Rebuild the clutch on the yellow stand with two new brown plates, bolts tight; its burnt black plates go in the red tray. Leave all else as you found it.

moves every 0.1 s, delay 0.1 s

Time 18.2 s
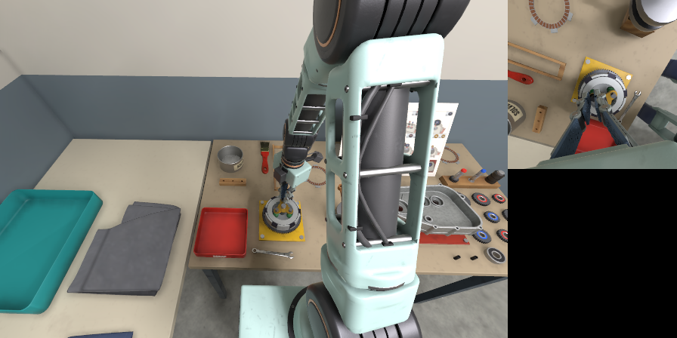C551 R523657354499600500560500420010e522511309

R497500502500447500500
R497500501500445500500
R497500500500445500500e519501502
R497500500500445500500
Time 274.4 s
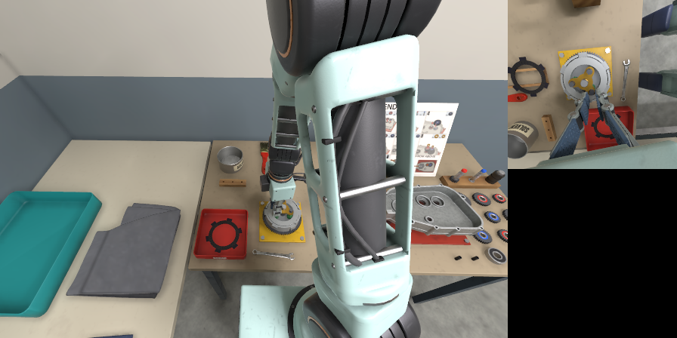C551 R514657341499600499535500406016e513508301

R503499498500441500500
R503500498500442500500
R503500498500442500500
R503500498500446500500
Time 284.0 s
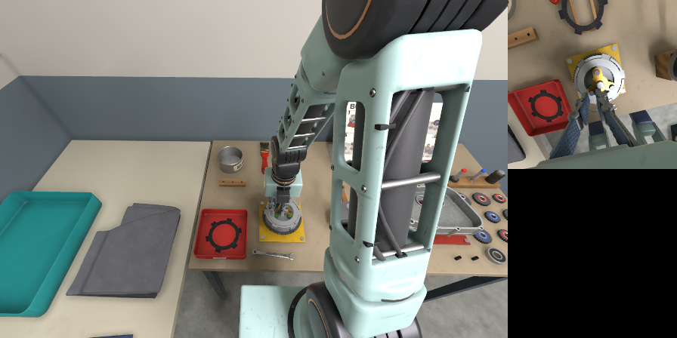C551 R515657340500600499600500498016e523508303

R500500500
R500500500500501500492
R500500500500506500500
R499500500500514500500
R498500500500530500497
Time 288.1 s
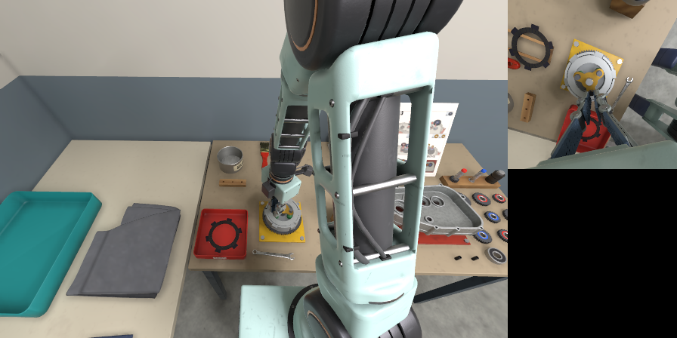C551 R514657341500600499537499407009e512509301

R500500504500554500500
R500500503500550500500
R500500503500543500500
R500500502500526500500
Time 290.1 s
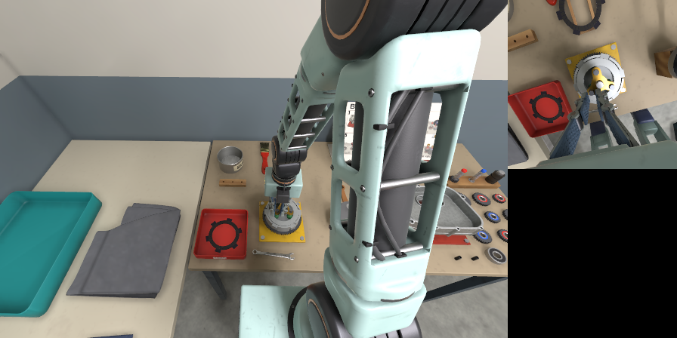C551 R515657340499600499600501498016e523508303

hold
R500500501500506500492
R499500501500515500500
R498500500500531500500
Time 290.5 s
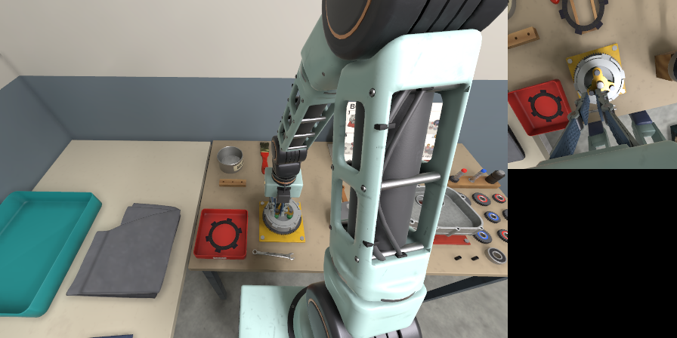C551 R515657340499600499600501495016e522508303

R497500500500545500500
R497500501499552500497
R497500502499554500497
R497500503500556500500
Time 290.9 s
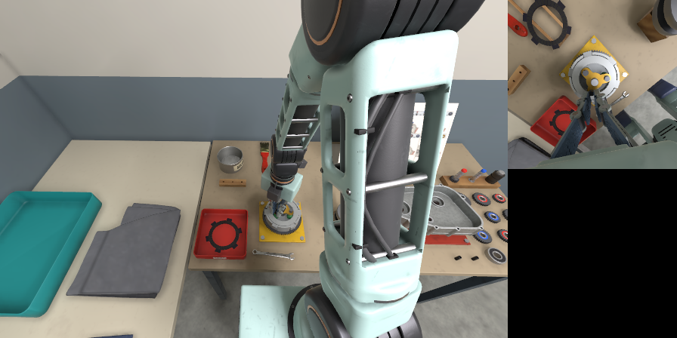C551 R514657341499600499573500431009e516508302

R498500503500556500500
R499500503500554500500
R499500503500554499500
R500500503500551499500
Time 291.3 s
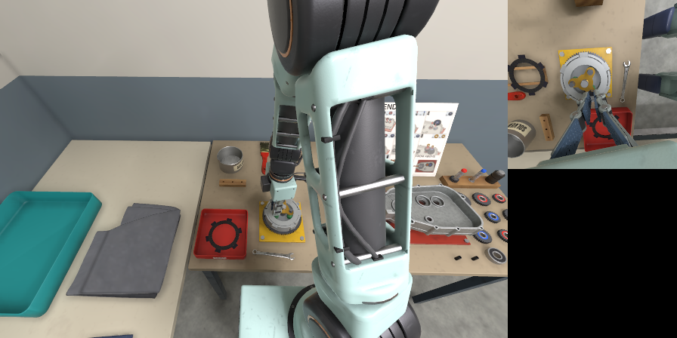C551 R514657342499600499508499400009e510509301

R500500503500543500500
R500500502501526500500
R500500501501509500500
hold
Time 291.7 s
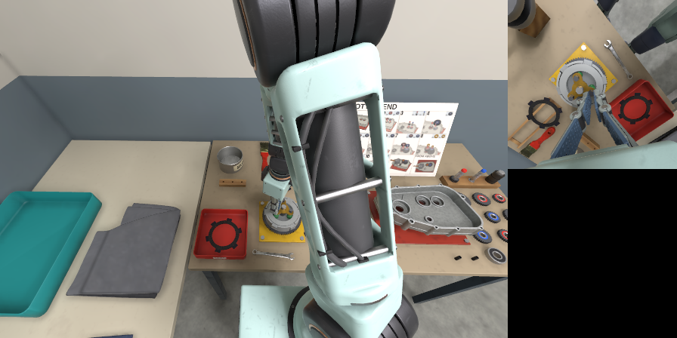C551 R514657343499600499449499414009e505511301

hold
R499500499500481500507
R499500498500461500500
R499500497500450500500
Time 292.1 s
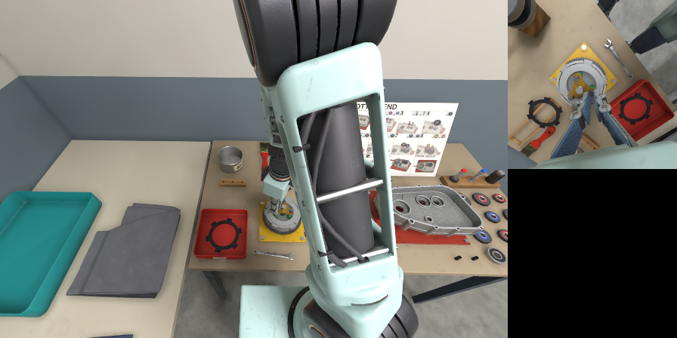C551 R514657343499600499457499410010e506510301

R500500496500445500500
R501500496500442500500
R502500497500442500500
R502500497500441501500
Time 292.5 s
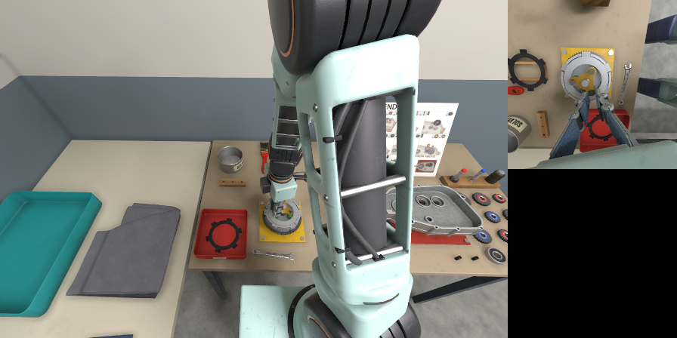C551 R514657341500600499546499411016e514508302

R503500498500442501500
R503500498500442500500
R503500499500447500500
R502500499500466500500
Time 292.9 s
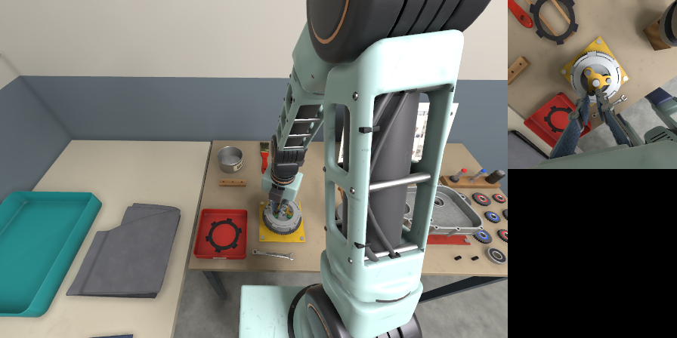C551 R515657340499600499595500468016e520508302

R501500500500488500500
hold
hold
R500500500500506500492
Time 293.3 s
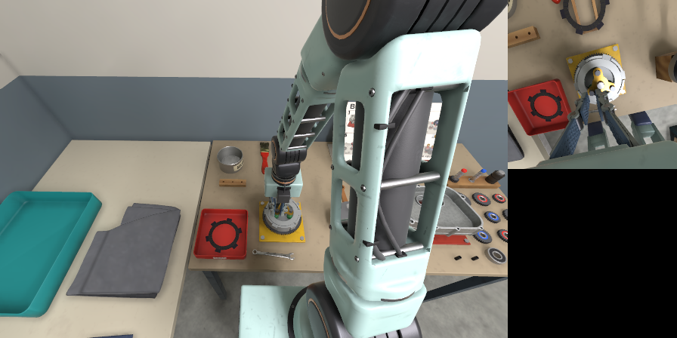C551 R515657340499600499600501498016e523508303

R499500500500515500500
R498500500500530500500
R497500501500545500500
R497500501500553500497
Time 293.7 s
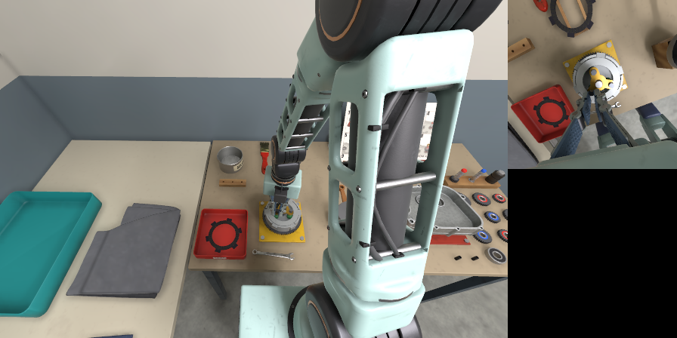C551 R515657340499600499597500474010e521508302

R497500502500554500497
R498500503500555500500
R498500503500556500500
R499500503500556500500
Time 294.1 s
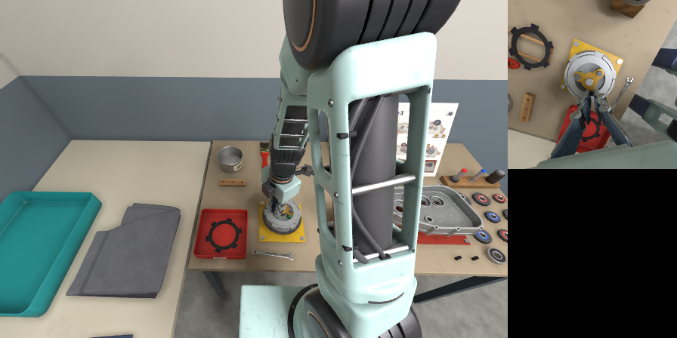C551 R514657341500600499548499412009e514509302

R499500503500555500500
R500500503500550500500
R500500503500543500500
R500500502500526500500
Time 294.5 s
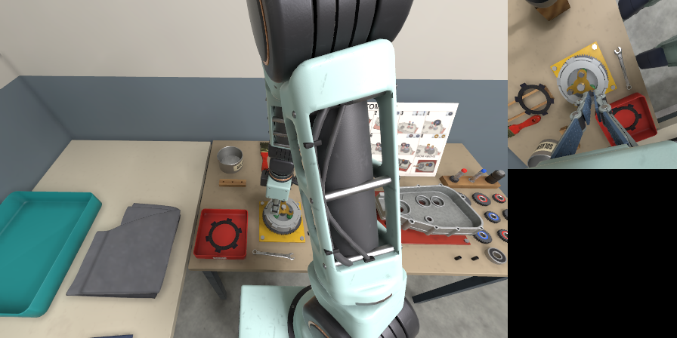C551 R514657343499600499461499408009e505510301

hold
hold
hold
R499500499500481500507
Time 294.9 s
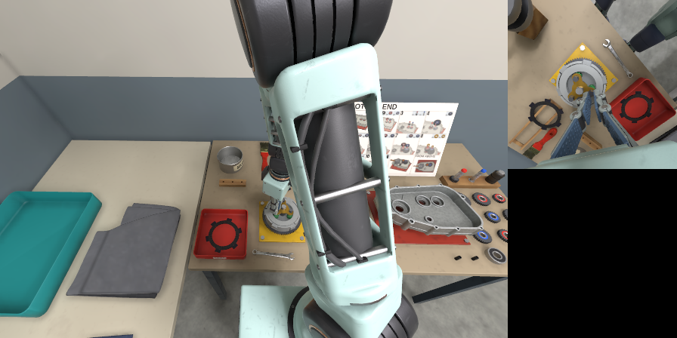C551 R514657343499600499447499415009e505511301

R499500498500461500500
R499500497500449500500
R500500496500444500500
R501499496501442501500
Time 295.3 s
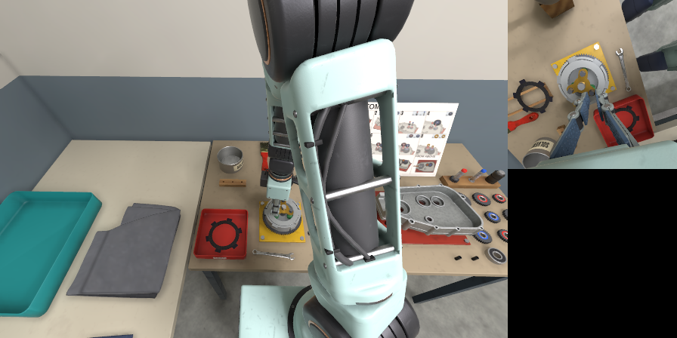C551 R514657342500600499493499400016e508510301

R502499496500442501500
R502500497500442500500
R502500498500442500500
R503500499500442500500
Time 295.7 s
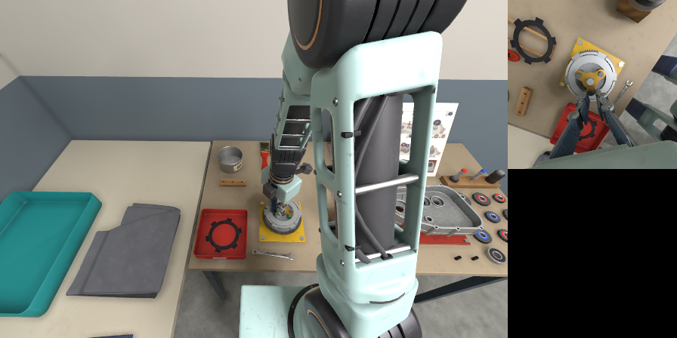C551 R514657341500600499572500431016e516508302

R504500499500446500500
R502501499500467500500
R501500500500489500500
R500500500
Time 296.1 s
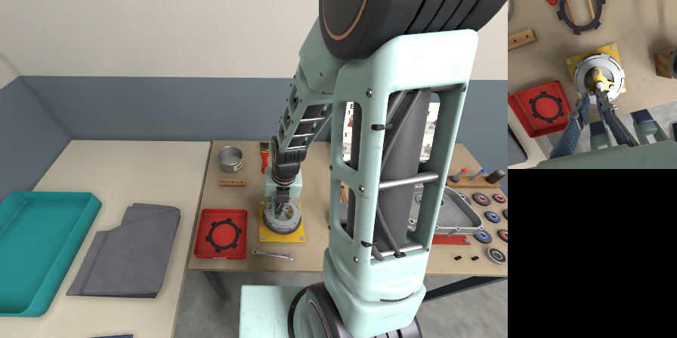C551 R515657340500600500600500496016e522508303

hold
R500500500500502500492
R500500500500506500500
R499500500500514500500
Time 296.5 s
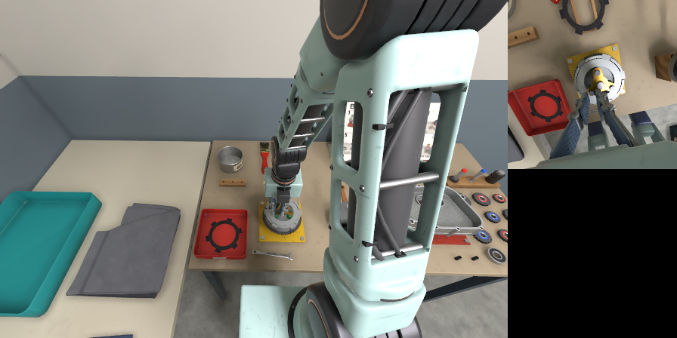C551 R515657340500600499600500497015e522508303

R498500500500530500497
R497500501500545500500
R497500502500552500497
R497500502500555500500
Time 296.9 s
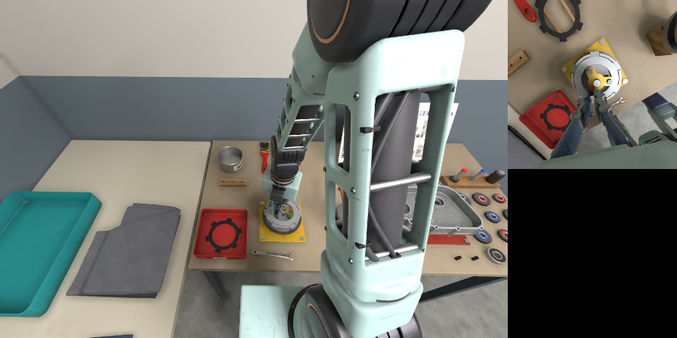C551 R515657340500600499590500456009e519508302

R498500503500556500500
R498500503500555500500
R499500503500555500500
R499500503500554500500
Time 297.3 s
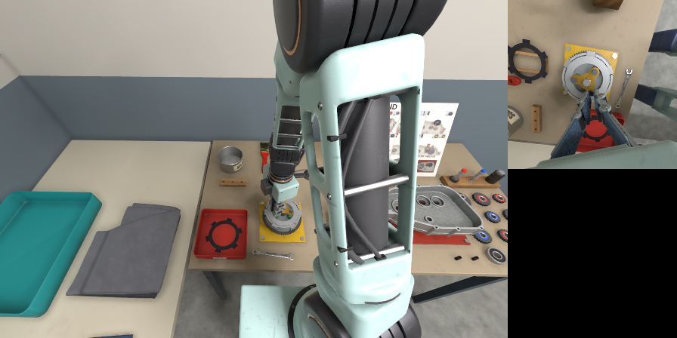C551 R514657341500600499528499404009e512509301

R500500503500550500500
R501500503500544500500
R500500502500526500500
hold
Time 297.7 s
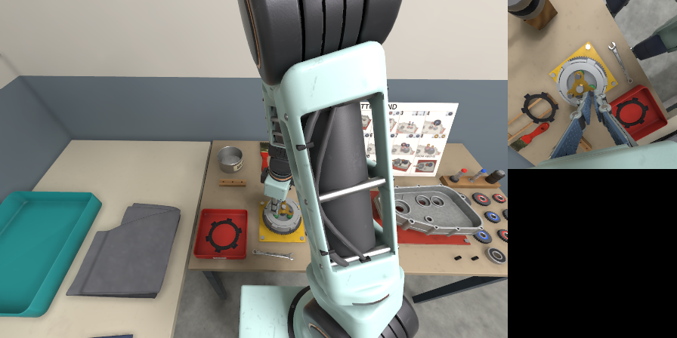C551 R514657343499600499454499411009e505511301

hold
R499500499500481500507
R499500498501461500500
R500500497501449500500
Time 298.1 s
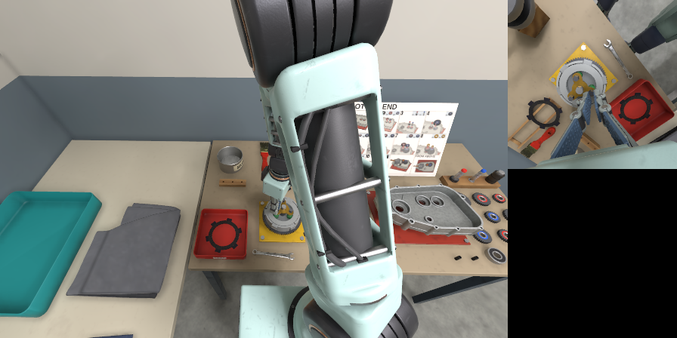C551 R514657343499600499456499410012e505511301

R500500496500444500500
R500500496500442500500
R502500496500442500500
R503500497500441500500
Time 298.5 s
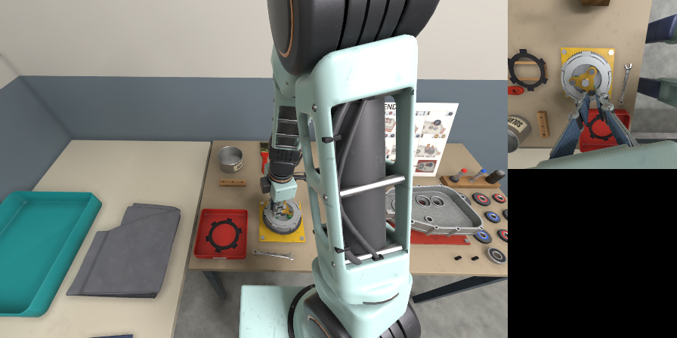C551 R514657341500600499535500406016e512509301

R503500498500441500500
R503500498500441500500
R503500499500447500500
R502500500500467500500
